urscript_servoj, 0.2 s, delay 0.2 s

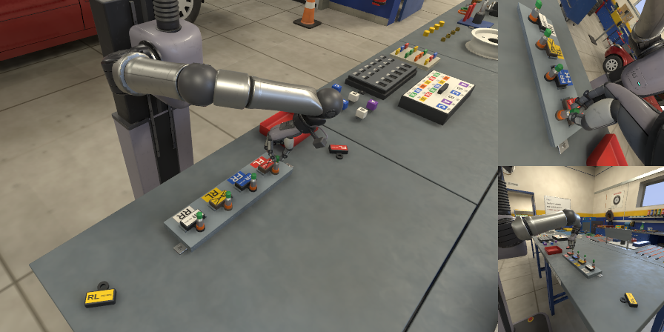R joints 107 1 65 63 132 110 25, 451 24 927, 0 1 -100, -86 -52 0, 4, tips 13 30 104, 20 46 105, 5 47 105, -8 34 49. Torso joints 715. Base. Camera 852 -548 1524, -49 55 -68, 72 69 4
servoj([1.8664, 0.0172, 1.1337, 1.1043, 2.3096, 1.9285, 0.4385])
rq_move(241)
set_thumb([0.013, 0.030, 0.104])
set_index([0.020, 0.046, 0.105])
set_middle([0.005, 0.047, 0.105])
set_ring([-0.008, 0.034, 0.049])
set_torso([0.715])
set_base([0.000, 0.000, 0.0000])

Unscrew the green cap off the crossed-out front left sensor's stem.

servoj([2.0905, -0.0415, 0.9970, 1.4508, 2.0259, 1.7445, -0.3093])
rq_move(255)
set_thumb([0.013, 0.038, 0.102])
set_index([0.019, 0.041, 0.104])
set_middle([0.005, 0.044, 0.104])
set_ring([-0.008, 0.036, 0.047])
set_base([0.000, 0.000, 0.0002])
